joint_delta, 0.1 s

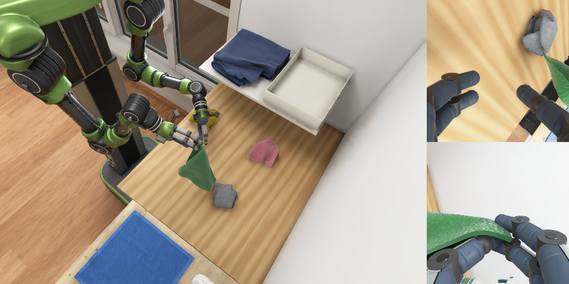R joints -25 11 141 0 -110 13, 555 -21 433, 94 29 -16, 19 -10 98, 0, tips 0 0 142, 12 5 148, -12 -5 144. L joints 14 -24 124 69 -57 110, 449 156 142, 47 -39 -79, 62 -49 61, 39, tips 0 29 146, 12 -27 147, -12 -28 146. Torso joints 672. Base. Camera 870 -376 1241, -30 43 -85, 77 64 5

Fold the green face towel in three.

R548506498635499576501t500524483i500474485m500481488 L500500500500500500499t500500500i500500500m500500500 B500500500
